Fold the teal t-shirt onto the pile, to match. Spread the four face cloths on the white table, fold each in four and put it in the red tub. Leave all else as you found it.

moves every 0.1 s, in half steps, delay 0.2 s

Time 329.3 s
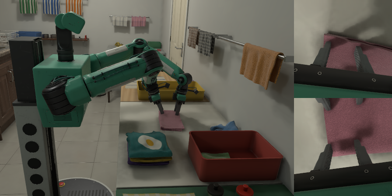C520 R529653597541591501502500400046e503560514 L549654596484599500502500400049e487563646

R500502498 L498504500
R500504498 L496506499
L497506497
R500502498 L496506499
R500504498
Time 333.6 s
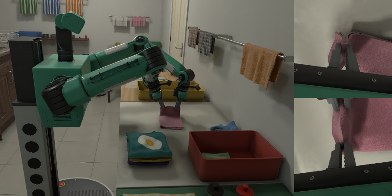C520 R530642588540589521502522402006e506552493 L548643587484596520502521402010e491557633

R497484439524500502504e506502403 L494486441525500500500
R499498438525500500500e504512402 L496498441527500501500
R499506438527500501500e503528398 L496504443527500501500
R496514441527500501500e505544400 L495512445525500500500
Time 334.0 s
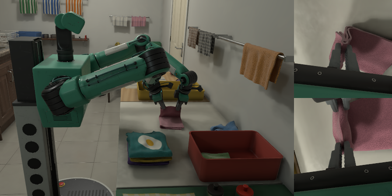C520 R529639575540584536502539408006e508551472 L548640575483591538502539408010e495555615

R497518448525500500500e503552406 L494518451525500500500
R496528458521500499500e503562422 L496526460521500499500
R496536466516498500500e502562436 L496534468516500500500
R498534477512500501500e501554455 L497534479513500499500
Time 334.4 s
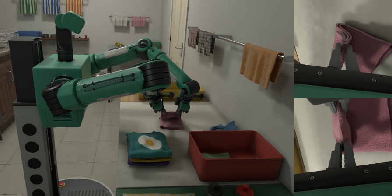C520 R529643564540577551502555416006e508561452 L547644564483583554501555416010e497560597

R500526485510500501500e502544469 L497526487509500498500e507538471
R498514493e500528484 L497514495504500499500e507530489
R498504500
hold
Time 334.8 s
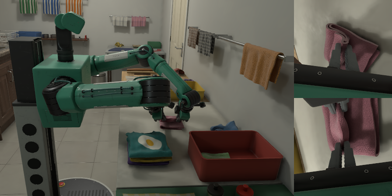C520 R529649560539573556502561421006e508570445 L547649561483579559501561420010e499566591

hold
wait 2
R497498503 L499500504
R499500506
R499500504
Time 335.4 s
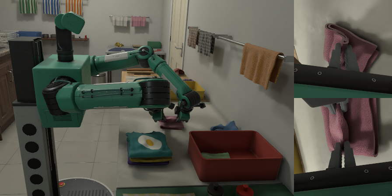C520 R529649560539573556502561420006e508570445 L547650561483579559501561420010e499567591

L497498503
hold
hold
R497492503498500500522 L498492501498500500520
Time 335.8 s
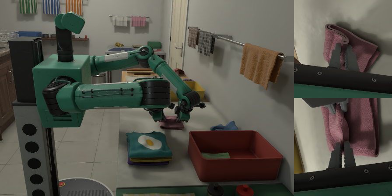C520 R529649560539573556502560420006e508571445 L547650561483579559501561420010e499567591

R495488503496502499500 L498488500496500499500
R495490503 L498490501496500499500
R496496501498500500500
hold
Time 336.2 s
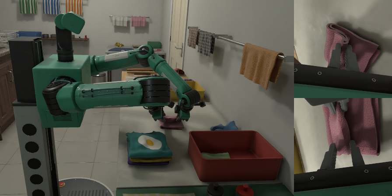C520 R529648560540574555501559419028e508569446 L547648561483580558502559419010e499565592

hold
hold
hold
R499498498494500499500 L499498498494500500500
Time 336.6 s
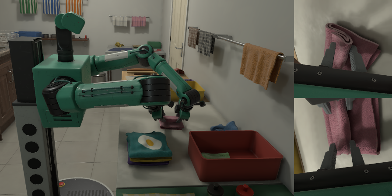C520 R529648560539574555502559419028e508568446 L547648561483580558502559419030e499565592

R500498492488500499500 L498498491488500499500
R499498487482500499500e497460528 L497498489482500499500
R498500485478500498500e495450534 L498500485477500500500
R499498481473500499500 L499500481473500499500
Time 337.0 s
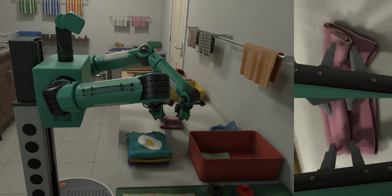C520 R529648558540578549502552415028e508564449 L547648559483584551502552415030e499565595

R499500479469500498500 L497502479471500499500
R500500477469500498500 L498502477469502500500
R497500479469500498500 L500502477469500500500
R497500479469500500500e493464546 L500504477469500498500
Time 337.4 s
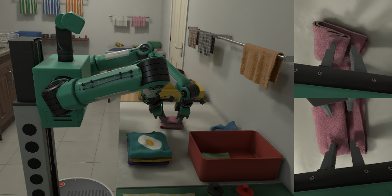C520 R529648554541586532502534406028e506553457 L547649555484593533501534406030e499565603

R498500477469500500500e493468544 L498504475469500498500
R499498471471502499500e494474533 L498500468471500499500
R499498463473502499500e494480523 L498498460473500499500
R498494460478500498500e491482510 L498492458477500500500
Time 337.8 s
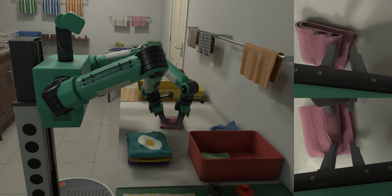C520 R529648548541591512502512401028e504546465 L548650549484598512502512401030e499567610

R498486467484500500500e491482502 L499482465484500500500
R498464483492500500500e487478495 L498460483492500500500
R498446500e484474490 L498442500
R497444512500500502500 L500440515
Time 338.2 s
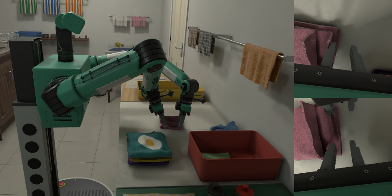C520 R529644542541591501502500400028e502541465 L548646542484599500502500400030e499567612

R497452520499500504500 L507448522
R497462526499500506500 L513456530
R498470531500500506500 L516464535
R498478531 L516474533
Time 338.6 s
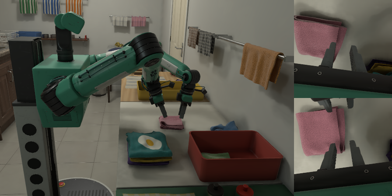C520 R529634545539592500502500400028e499537465 L549635546484599500502500400030e497562615

R498484524500500502500 L512482528
R497490514 L506490516
hold
hold
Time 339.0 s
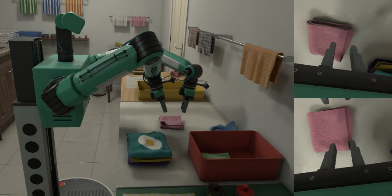C520 R529631550536593500502499400028e499536468 L552631552484599500502500400030e496561618

hold
hold
hold
R498500500501500502540 L497494518497506497500
R498498500501500502540 L496490538495512497500
